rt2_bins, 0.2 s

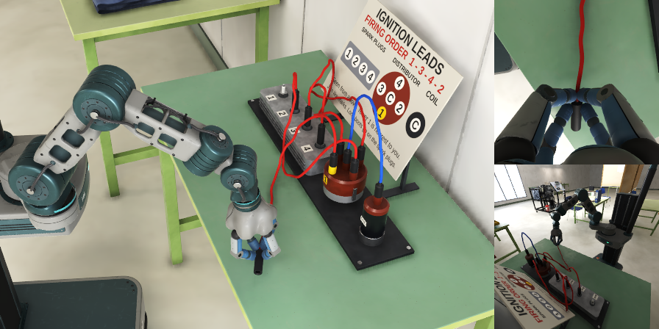R 585 -225 69, 17 8 -98, 60 -80 4, 14, tips 0 -12 158, 13 0 158, 0 21 156, -21 0 156. Base. Camera 477 -1246 1204, 6 75 -65, 100 -8 0

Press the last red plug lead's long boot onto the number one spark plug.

0 130 151 163 155 95 110 255 128 128 128 128 128 128 128 128 128 128 128 128 128 128 128
